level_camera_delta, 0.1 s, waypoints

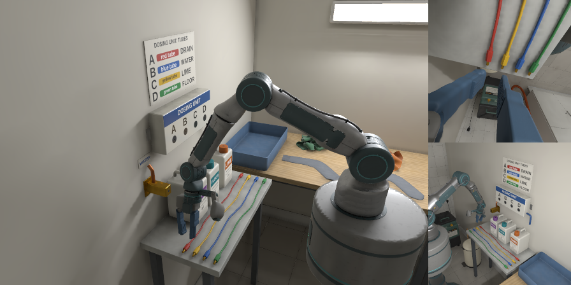R -97 815 912, -5 96 -28, 90 -8 -44, 28. Base. Camera 1712, -1 43 90, 100 1 0

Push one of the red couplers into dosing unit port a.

R500500501500500500500 B500500500
